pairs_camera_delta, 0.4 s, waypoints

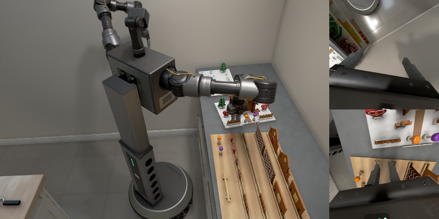R 433 59 1462, 10 73 67, 96 -25 13, 24. L -161 -507 1852, 10 73 67, -72 -42 56, 110. Base. Camera 1189, -10 -73 -67

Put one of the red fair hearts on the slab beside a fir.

R: position x=+0 y=+2 z=-1 rotation rx=+0.1 ry=+0.0 rz=+0.0 | L: position x=+2 y=+0 z=-1 rotation rx=+0.1 ry=-0.1 rz=+0.1 | base forward=+0 left=+0 turn_left=-11.9
